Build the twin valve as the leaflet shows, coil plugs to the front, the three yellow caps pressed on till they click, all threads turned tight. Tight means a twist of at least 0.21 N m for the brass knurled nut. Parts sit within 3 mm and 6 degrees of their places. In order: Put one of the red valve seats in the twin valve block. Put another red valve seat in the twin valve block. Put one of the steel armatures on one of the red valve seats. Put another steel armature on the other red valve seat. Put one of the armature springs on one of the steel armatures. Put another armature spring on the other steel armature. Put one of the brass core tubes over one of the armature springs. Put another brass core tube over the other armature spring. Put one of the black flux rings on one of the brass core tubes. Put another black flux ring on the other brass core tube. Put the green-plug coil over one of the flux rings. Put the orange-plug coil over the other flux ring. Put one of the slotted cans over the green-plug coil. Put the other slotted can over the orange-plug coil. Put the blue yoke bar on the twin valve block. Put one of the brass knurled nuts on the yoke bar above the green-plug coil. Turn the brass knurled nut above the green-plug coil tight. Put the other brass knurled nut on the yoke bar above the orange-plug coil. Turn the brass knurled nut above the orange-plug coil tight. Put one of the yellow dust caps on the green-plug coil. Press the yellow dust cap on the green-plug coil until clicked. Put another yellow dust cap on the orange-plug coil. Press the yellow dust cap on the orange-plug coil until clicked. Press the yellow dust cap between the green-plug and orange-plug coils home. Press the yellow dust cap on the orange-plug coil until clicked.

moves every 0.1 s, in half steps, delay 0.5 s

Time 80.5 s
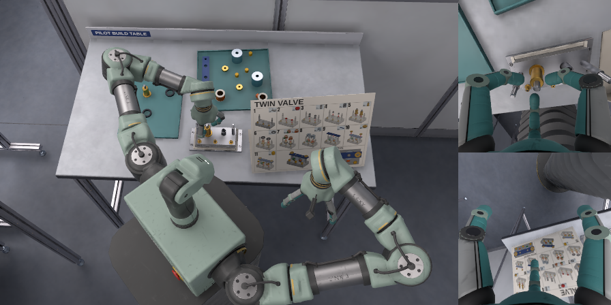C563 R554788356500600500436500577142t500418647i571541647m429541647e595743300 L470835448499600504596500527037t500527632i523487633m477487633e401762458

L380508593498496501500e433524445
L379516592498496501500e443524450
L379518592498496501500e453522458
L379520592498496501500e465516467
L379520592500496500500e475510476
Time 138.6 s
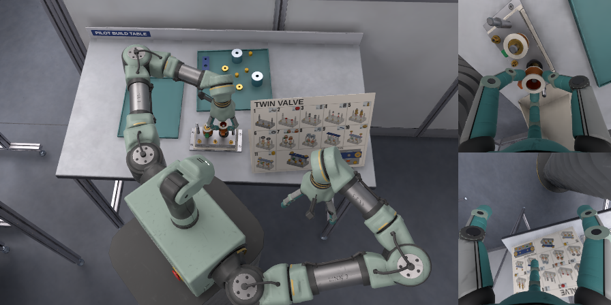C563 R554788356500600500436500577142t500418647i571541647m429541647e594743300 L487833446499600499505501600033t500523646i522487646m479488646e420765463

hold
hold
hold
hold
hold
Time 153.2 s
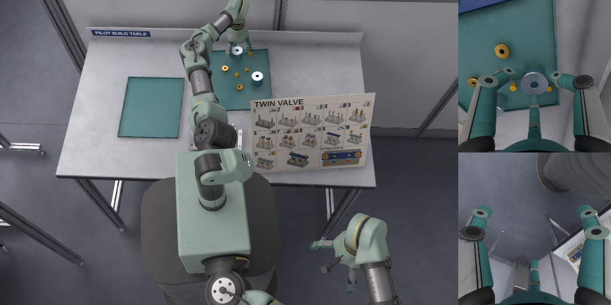C563 R571788313500600500490500600142t500418647i571541647m429541647e573743244 L500843542500600500466500594041t500528646i525486646m475486646e463780482

L487392387498596501500
L487394387498596501500
L486396385498592501500
L487398387498586501500
L487406393498574501500e462450476
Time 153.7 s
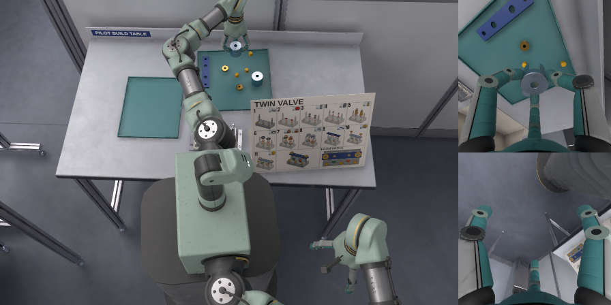C563 R571788313500600500490500600142t500418647i571541647m429541647e573743244 L498819527500600501510499600041t500528646i525486646m475486646e447771478

L487416404498560501500e473458481
L489436420497544499500e475466482
L491458439497528499500e481468484
L493476460e487476488
L496488478500506500500e493486494
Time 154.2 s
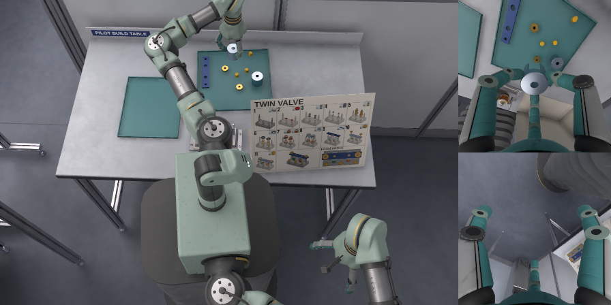C563 R571788313500600500490500600142t500418647i571541647m429541647e573743245 L496800507500600501564500577041t500528646i525486646m475486646e436759473

Le499492498
hold
Li483508493
hold
hold
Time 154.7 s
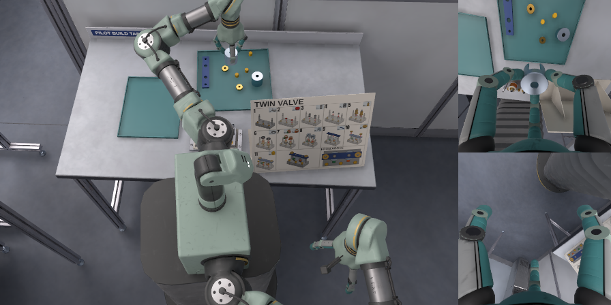C563 R571788313500600500490500600142t500418647i571541647m429541647e573743245 L495791494500600500581500559041t500528646i525486646m475486646e432754470

R497506497e501508502 L497504497e503508501
R497520497e501524502 L497520497e503522501
R497542497e501544502 L497540497e503542501
R497560499e503560501 L499558498e503560501
R499570498e503570501 L499568498e503568501
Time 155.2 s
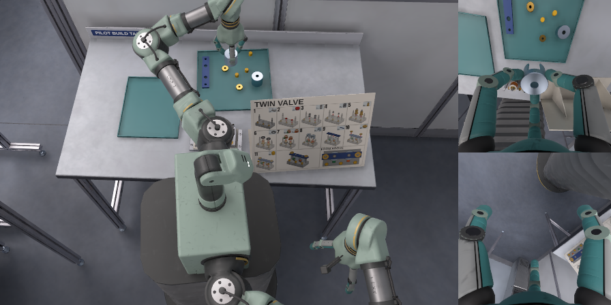C563 R571788313500600500490500600142t500418647i571541647m429541647e573743245 L495790493500600500581500559041t500528646i525485646m475486646e432753469

R499570498e503570501 L499570498e503570501
R499568496e503568501 L499566496e503566501
R497558497e501560502 L497556497e503560501
R497558497e501560502 L497556497e503560501
R497556497e501560502 L497556497e503560501
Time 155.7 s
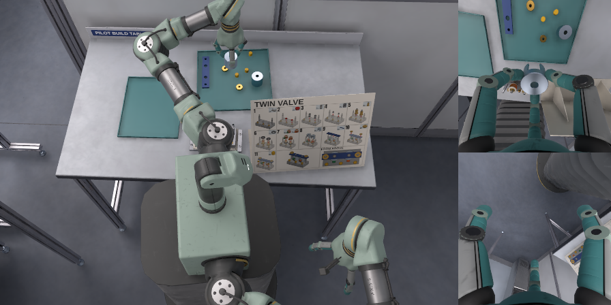C563 R571794313500600500490500600142t500418647i571541647m429541647e573751245 L495797493500600500581500559041t500528646i525485646m475486646e432761469

R497554499e501558502 L499554498e503558503
R499544498e499550503 L499542498i484510493m517509493e505550502
Le505532502
hold
hold
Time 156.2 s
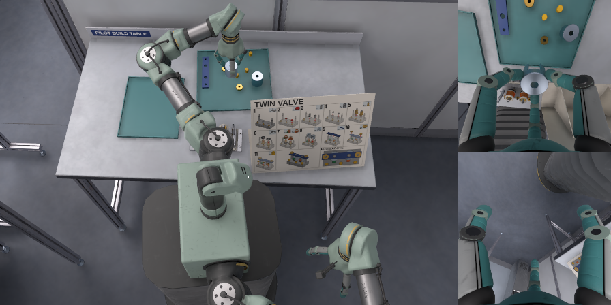C563 R571806313500600500490500600142t500418647i571541647m429541647e573760245 L495808493500600500581500559041t500528646i525485646m475486646e432771469

L497498497
R497500497
hold
hold
hold
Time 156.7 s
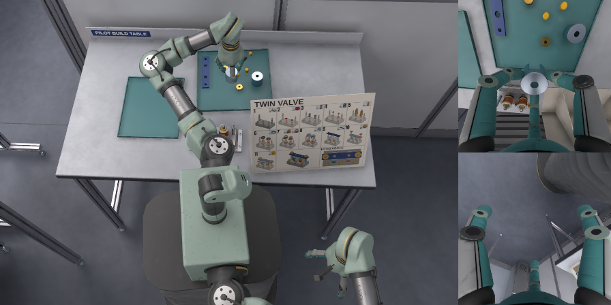C563 R571814313500600500490500600142t500418647i571541647m429541647e573769245 L495816494500600500581500559041t500528646i525486646m475485646e432779469

B502498507
B504495520
Li483508493 B508490536
B511487550
B515484561
B517482571
B518480577
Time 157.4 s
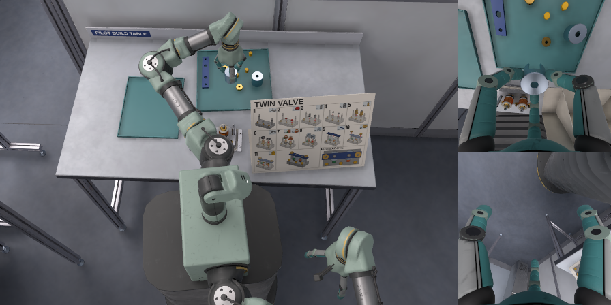C563 R572813315500600500488500599142t500418647i571541647m429541647e575769246 L492817493500600500580500560041t500528646i525486646m475485646e430779468

B519479582
B519479582
B518480579
B517482572
B515484564
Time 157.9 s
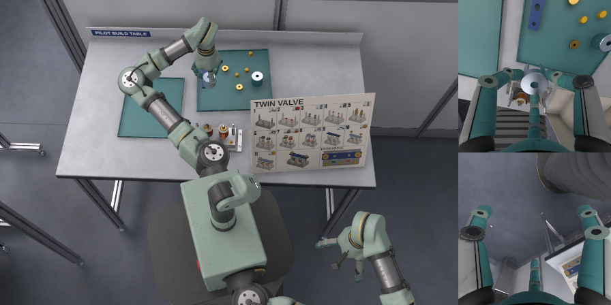C563 R583814328500600500467500595142t500418647i571541647m429541647e601769262 L468816486500600500565500576041t500528646i525485646m475485646e413779448

B512486553
B509490540
B505494524
hold
hold
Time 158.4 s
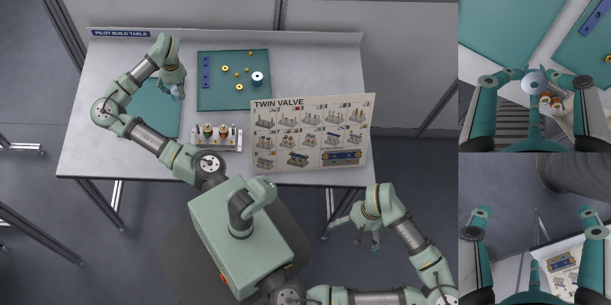C563 R593814347500600500444500583142t500418647i571541647m429541647e627769288 L441816470500600500544500590041t500528646i525485646m475485646e397779419

hold
hold
hold
L510490494500492500500
L519486488500480500500
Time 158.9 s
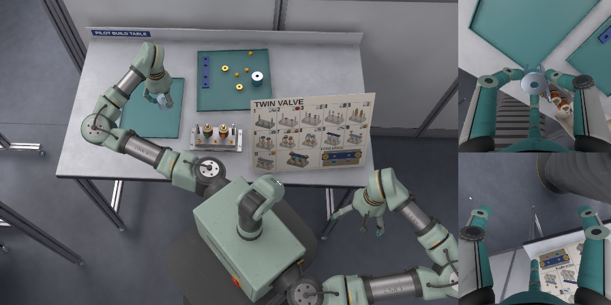C563 R594814353500600500438500578142t500418647i571541647m429541647e633769297 L433817464500600500536500593041t500528646i525485646m475485646e393779410

L534484482500458500500
L547486477500438500500e509504522
L556490473500418500500e510504524
L560494472500404500500e514502529
L559498470500394500500e514506529
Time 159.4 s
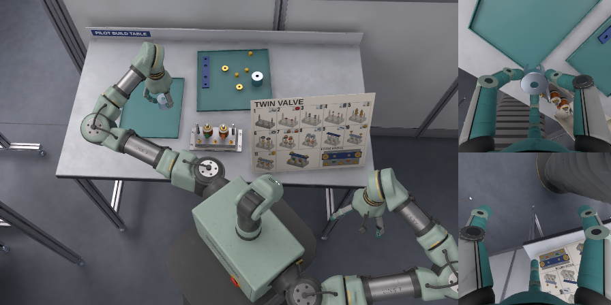C563 R595814353500600500438500578142t500418647i571541647m429541647e633769297 L434816464500600500534500594041t500528646i525485646m475485646e394779410

L557498471500390500500e515508531
L555498471500388500500e515510533
L553498472499388498500e516502530
L552498475499388498500
L550498475500386500500e518504534
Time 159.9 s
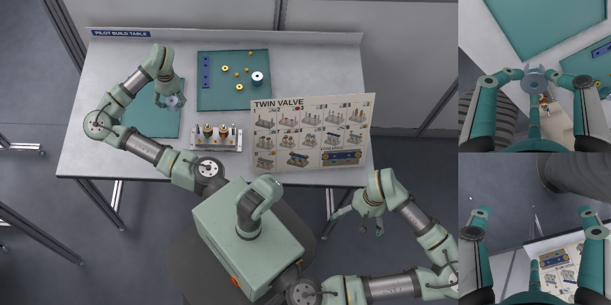C563 R594814353500600500438500578142t500418647i571541647m429541647e633769297 L444815460500600500485500599041t500528646i525485646m475485646e395780414

L552498475500386500500e519508537
L552498475500386500500e525506542
L554498474500388500500e526508543
L555498471500388500500e532508547
L557500471500392500500
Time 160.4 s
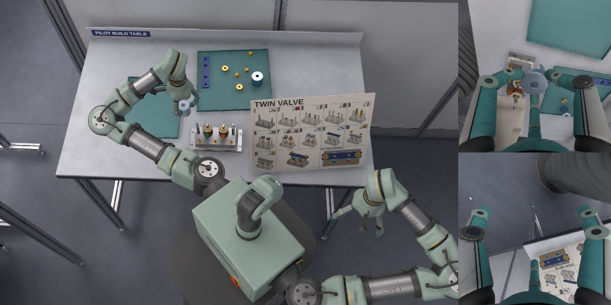C563 R594814353500600500438500578142t500418647i571541647m429541647e633769297 L453815455500600500429500570041t500528646i525485646m475485646e398781418

L559504470499400498500
L556510473499414498500
L550518475499430498500
L534526482500452500500
L521528487
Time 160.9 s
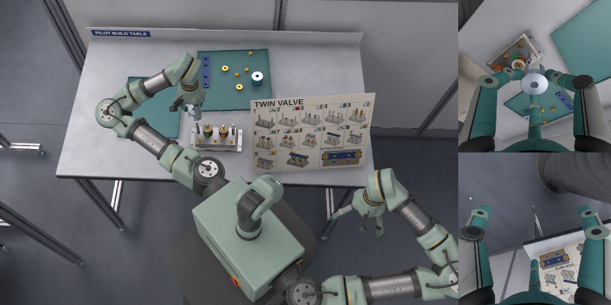C563 R594814353500600500438500578142t500418647i571541647m429541647e633769297 L464816451500600500400500498041t500528646i525485646m475485646e403783428

L508522493
hold
hold
hold
hold
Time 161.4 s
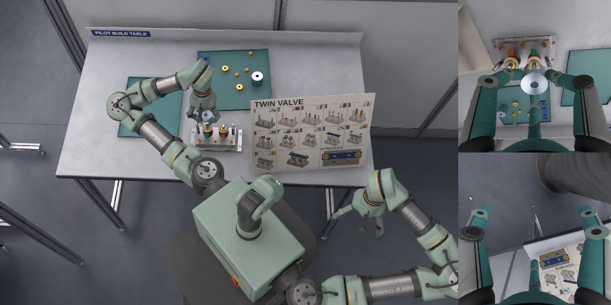C563 R594814354500600500438500578142t500418647i571541647m429541647e633769297 L473819447500600500410500456041t500528646i525485646m475485646e409787435

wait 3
L499498496
hold
hold
L499496498
L499496498
hold
hold
L499512498500498500500
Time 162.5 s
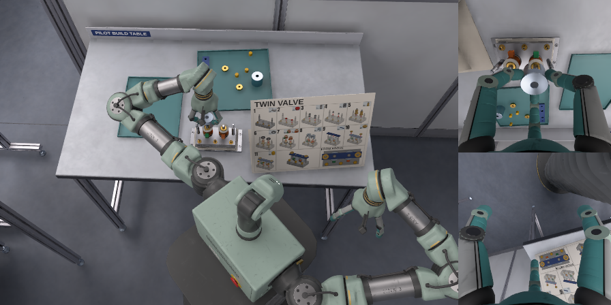C563 R594814353500600500438500578142t500418647i571541647m429541647e633769297 L473822447500600500411500455041t500528646i525485646m475485646e408787434

L497526499499496503500
L497536499t500487495i484509494m516511493
L497534499
L497526499
L499518498
L499516496
L500518496
L500532496
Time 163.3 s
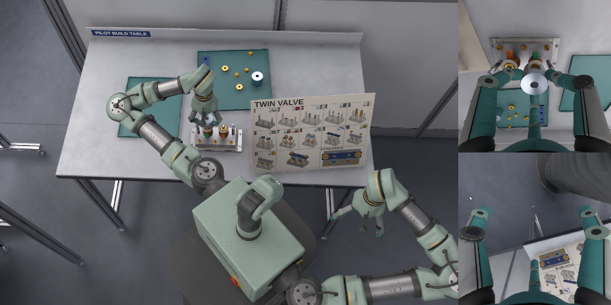C563 R594814353500600500438500578142t500418647i571541647m429541647e633769297 L473825447499600499412499453041t500528646i525485646m475486646e407788434

L499544496
L499548496
L499542496m517509493e494512496
L499528496
hold
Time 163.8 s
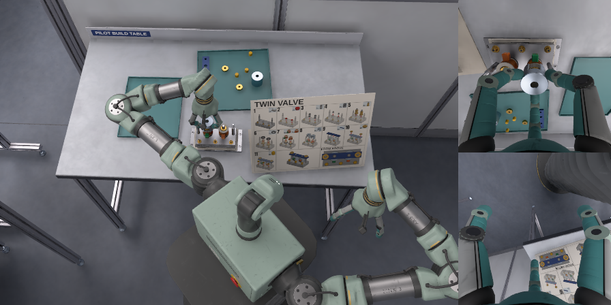C563 R594814353500600500438500578142t500418647i571541647m429541647e633769297 L472830447499600499412499453041t500528646i525485646m475486646e407788433

hold
hold
hold
hold
Re501502502 Le504512505
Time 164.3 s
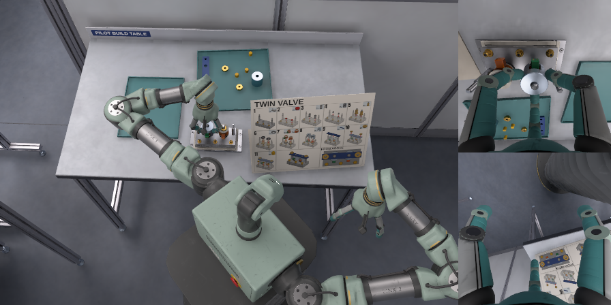C563 R594814353500600500438500578142t500418647i571541647m429541647e633769297 L472838447499600499412499453041t500528646i525485646m475485646e405790431

Le507524506
Le510530509
Le510532509
Le510532509
Le510534509
Le510536509
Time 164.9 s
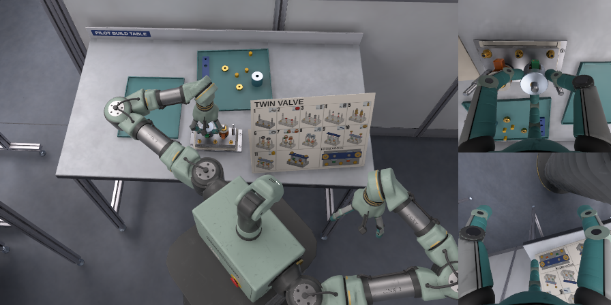C563 R594814353500600500438500578142t500418647i571541647m429541647e633769297 L472839447499600499412499453041t500528646i525485646m475485646e405791431

L501496497
Le510522509
hold
hold
hold
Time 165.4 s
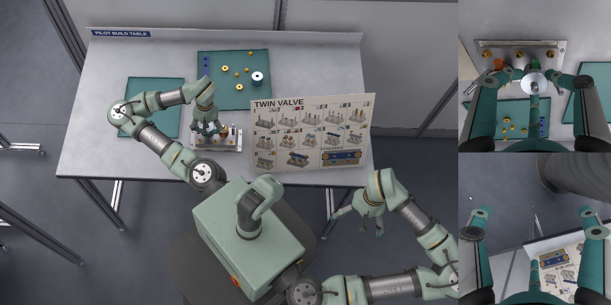C563 R594814353500600500438500578142t500418647i571541647m429541647e634769297 L472839447499600499412499453041t500528646i525485646m475485646e406796432

hold
hold
Lt500493498i491504497m508505497
Lt500499500i499500500m501500500
Lt500501500i501499500m499499500
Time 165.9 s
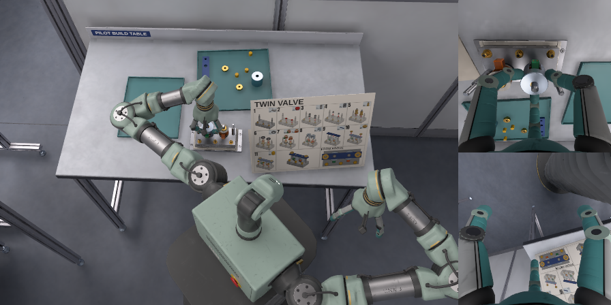C563 R594814353500600500438500578142t500418647i571541647m429541647e633769297 L472839447499600499412499453041t500528646i525486646m475485646e408801433

Lt500503500i502499500m498499500
L499498498t500503500i503498500m497498500
Lt500507500i506497500m494497500
hold
Lt500505500i504498500m496498500
hold
Li501499500
hold
